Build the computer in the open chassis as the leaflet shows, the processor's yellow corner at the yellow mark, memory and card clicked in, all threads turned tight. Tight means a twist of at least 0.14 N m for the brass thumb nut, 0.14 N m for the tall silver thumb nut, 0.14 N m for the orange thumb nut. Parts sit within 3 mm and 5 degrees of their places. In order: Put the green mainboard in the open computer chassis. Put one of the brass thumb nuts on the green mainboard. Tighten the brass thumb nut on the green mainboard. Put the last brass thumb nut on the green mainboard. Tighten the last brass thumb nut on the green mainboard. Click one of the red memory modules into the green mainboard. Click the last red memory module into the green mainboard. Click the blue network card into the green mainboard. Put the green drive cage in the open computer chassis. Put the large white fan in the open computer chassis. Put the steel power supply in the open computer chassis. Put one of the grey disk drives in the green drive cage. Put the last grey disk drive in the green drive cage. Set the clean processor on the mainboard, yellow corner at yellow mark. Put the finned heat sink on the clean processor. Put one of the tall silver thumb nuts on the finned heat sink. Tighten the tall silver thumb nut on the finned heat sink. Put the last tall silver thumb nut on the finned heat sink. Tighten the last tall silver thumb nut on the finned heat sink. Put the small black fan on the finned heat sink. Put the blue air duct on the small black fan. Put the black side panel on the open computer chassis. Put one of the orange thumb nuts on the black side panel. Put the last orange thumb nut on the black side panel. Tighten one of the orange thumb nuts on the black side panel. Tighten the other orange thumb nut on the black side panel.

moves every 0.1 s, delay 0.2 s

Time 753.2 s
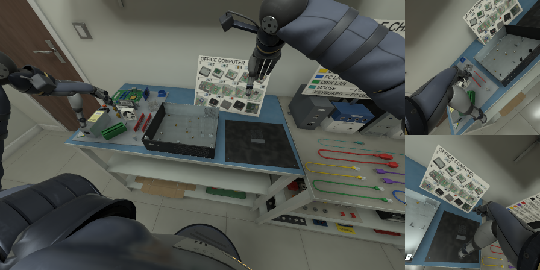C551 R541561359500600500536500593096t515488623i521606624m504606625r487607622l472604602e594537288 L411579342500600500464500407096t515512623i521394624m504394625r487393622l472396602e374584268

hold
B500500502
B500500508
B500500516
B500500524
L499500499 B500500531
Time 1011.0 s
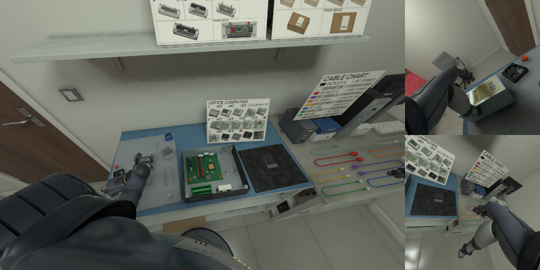C551 R629591279500600500536500593096t515488623i521606624m504606625r487607622l472604602e627552177 L395679310470595493593531521067t515495624i524413625m506412625r490460566l479461560e430632239

L500508500
L500503500
hold
hold
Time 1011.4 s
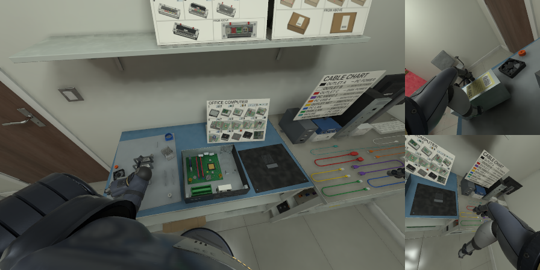C551 R629591279500600500536500593096t515488623i521606624m504606625r487607622l472604602e627552177 L395684310470595493593531521067t515495624i524413625m506412625r490460566l479461560e431633239

Lt500496500i500505500m500504500
L500500500500499501500t500488500i500512500m500512500
Lt500488500i500512500m500512500
L500500500500500500500t500489500i500499500m500507500
Lt501486498i499507499m500506498r500500498l500500499
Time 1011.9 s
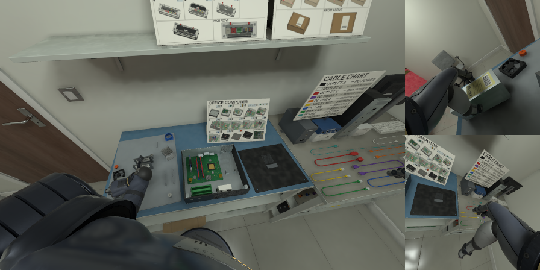C551 R629591279500600500536500593096t515488623i521606624m504606625r487607622l472604602e627552177 L395684310469595493592532522056t515489625i524419626m506418626r490460566l479461560e431633239

Lt502470494i498515498m500513496r500500497l501500497
Lt504458488i498523496m499520494
Lm499521494r500500497l501499497
Lt504458487i498525495m499523493r500500497l501500497
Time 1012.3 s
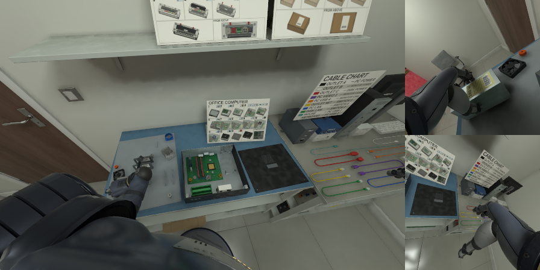C551 R629591279500600500536500593096t515488623i521606624m504606625r487607622l472604602e627552177 L395684310470595493593531521053t515487624i523419625m506419625r490460564l479461557e431633239

Lr500500497l500500498
Lr500500497l500500498
hold
L500498500t504457486r500499497l500499498
L500494500
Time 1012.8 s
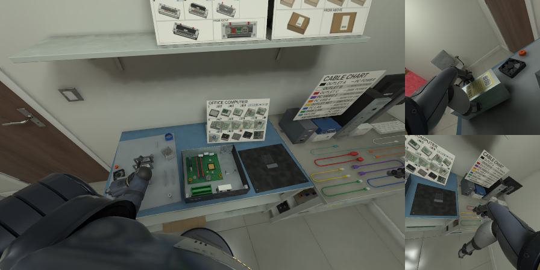C551 R629591279500600500536500593096t515488623i521606624m504606625r487607622l472604602e627552177 L395684310470595493593531521053t515487624i523419625m506419625r491460560l479461554e431633239

L501487501500501501500
L504480502500503501500i499523495m500521494r499499498l500499499e493498496
L511477503500507500500e492497494
L518475504500510500500e494496492
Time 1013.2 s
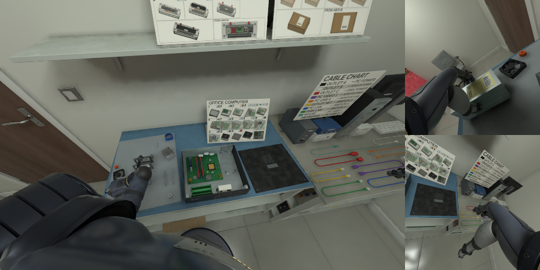C551 R629591279500600500536500593096t515488623i521606624m504606625r487607622l472604602e627552176 L396680310470595493593531520052t515488625i523420625m505420625r491459558l479460552e430632238

L524479506501514500500i498522496m500520494r500498499l500499499
L527484508500517500500
L529488509500518499500
L529489509500519499500
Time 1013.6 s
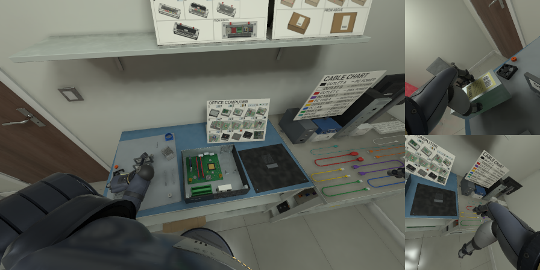C551 R629591279500600500536500593096t515488623i521606624m504606625r487607622l472604602e627552177 L404672313469595499595531504052t515488625i524421625m507421625r490458556l478458551e427631234

L529489509500519499500t504457487i498521496
L529489508500519499500e489496497
L530489508500519499500e488496499
L530489509500519500500t503458487i498520496m499519495e490496501
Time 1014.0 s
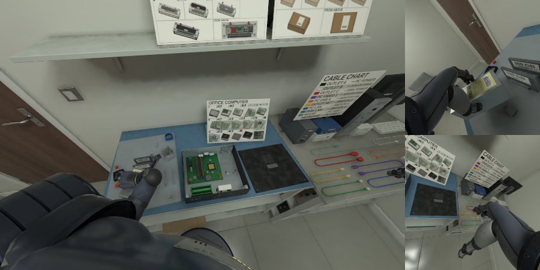C551 R629591279500600500536500593096t515488623i521606624m504606625r487607622l472604602e627552177 L416668317471595507593530477052t515488625i524421625m507421625r490457556l478458551e424629232

L529489509500518500500e491496502
L529489509500518499500e490497503
L529489508500519499500
L529489508500519499500
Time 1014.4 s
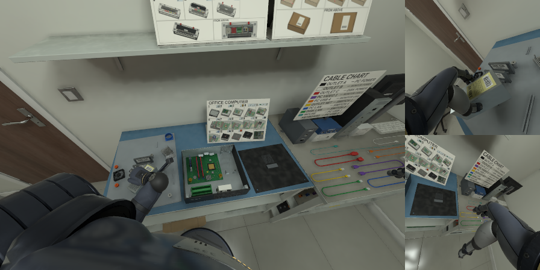C551 R629591279500600500536500593096t515488623i521606624m504606625r487607622l472604602e627552177 L429664322474596514582530452052t515488625i524421625m507421625r490457556l478458551e420628233

L529489509500519499500
L529489509500519499500
L529489509500519499500
L529490509500518499500e489499515
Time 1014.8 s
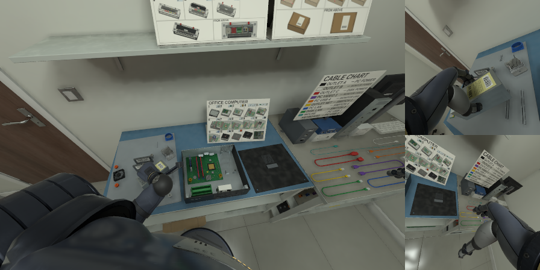C551 R629591279500600500536500593096t515488623i521606624m504606625r487607622l472604602e627552177 L442660326480596521566529430052t515488625i524421625m506421625r490457556l478458551e416627236

L529491509500518499500
L528493509500519500500
L528495509500519500500t504459488m499518495
L529497509499519499500
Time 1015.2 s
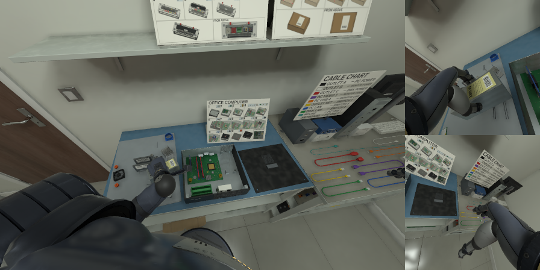C551 R629591279500600500536500593096t515488623i521606624m504606625r487607622l472604602e627552177 L455657330487596525544528415052t515488625i524421625m506421625r490457556l478458551e412626242

L529498509499519499500
L528498509500519499500
L528498509500519499500e493498524
L528497509499518500500t504458488m500519495e494498526
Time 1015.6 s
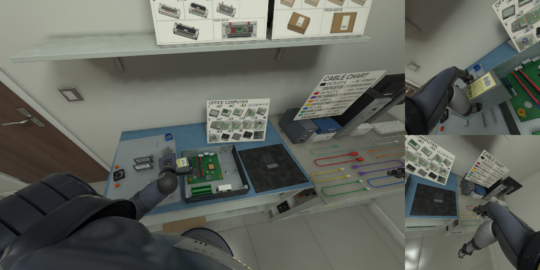C551 R629591279500600500536500593096t515488623i521606624m504606625r487607622l472604602e627552177 L468657335495596526518527405052t515488625i524421625m506421625r490457556l478458551e410626250

L529497510499518500500e496498526
L529497510500519499500e496497526
L528498509500519499500e496497527
L528497509499519500500e498496529
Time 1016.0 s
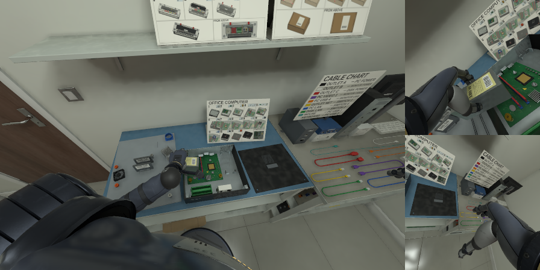C551 R629591279500600500536500593096t515488623i521606624m504606625r487607622l472604602e627552176 L480657339502597526491526404052t515488625i524421625m507421625r490457556l478458551e408626261

L528497510499519500500e500495530
L529497510500519499500e501495531
L529498510500519499500e502494532
L529497510500518499500e504492533
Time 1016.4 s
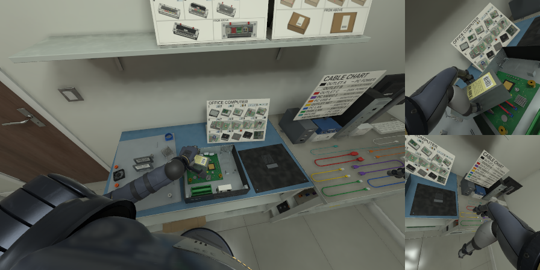C551 R629591279500600500536500593096t515488623i521606624m504606625r487607622l472604602e627552177 L493657343509597523464525410052t515488625i524421625m507421625r490457556l478458551e408624274

L528496510499518500500t504459488m499518495e506491533
L528497510499519500500e508490533
L529497510500519500500e509489534
L529497510500519499500
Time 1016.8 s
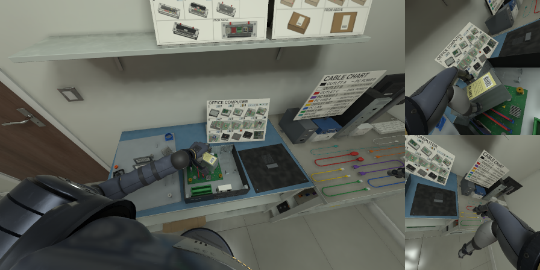C551 R629591279500600500536500593096t515488623i521606624m504606625r487607622l472604602e627552176 L506657348515597519440524423052t515488625i524421625m507421625r490457556l478458551e411621288

L530497510499519499500
L529497510499519500500
L530496510500519500500
L530496510500519500500
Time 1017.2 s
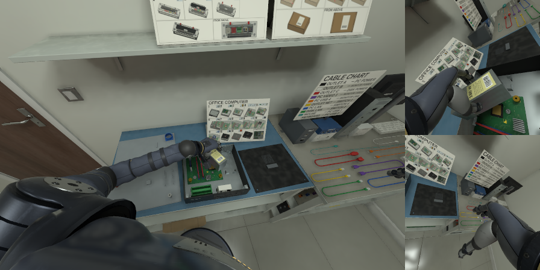C551 R629591279500600500536500593096t515488623i521606624m504606625r487607622l472604602e627552176 L519657352519597513421523443052t515488625i524421625m506421625r490457556l478458551e417615303

L530496510499519500500
L528498510499518500500
L525504509500516499500
L521513507500513499500
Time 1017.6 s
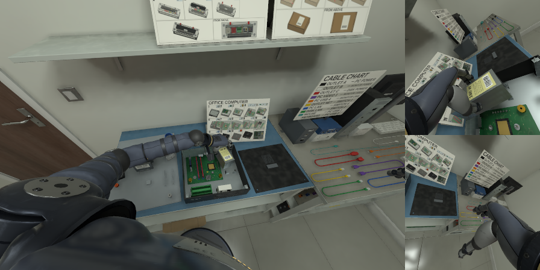C551 R629591279500600500536500593096t515488623i521606624m504606625r487607622l472604602e627552176 L531658356521598507408522468052t515488625i524421625m506421625r490457556l478458551e427608317

L514523504500509500500
L508529502500505500500
L503530500
L501525499
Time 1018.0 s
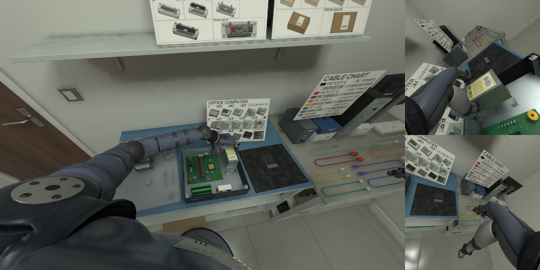C551 R629591279500600500536500593096t515488623i521606624m504606625r487607622l472604602e627552176 L539666359522598503404522484052t515488625i524421625m506421625r490457556l478458551e437609319

L499516499
L499506500
L499500500
hold
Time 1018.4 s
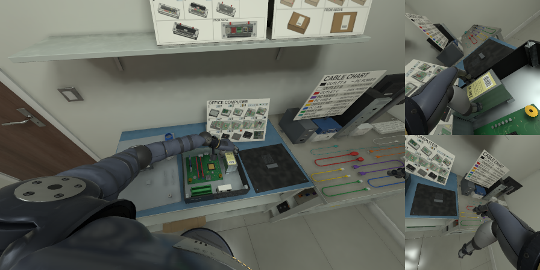C551 R629591279500600500536500593096t515488623i521606624m504606625r487607622l472604602e627552176 L540676359522597503404522485052t515488625i524421625m506421625r490457556l478458551e441612317

hold
hold
hold
hold
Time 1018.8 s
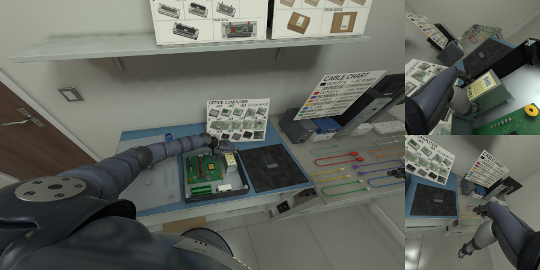C551 R629591279500600500536500593096t515488623i521606624m504606625r487607622l472604602e627552176 L540677359522597503404522485052t515488625i524421625m506421625r490457556l478458551e441612316

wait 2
L500498501499500499500
L501498502497500497500
L502498502497500496500
L502498502497500497500
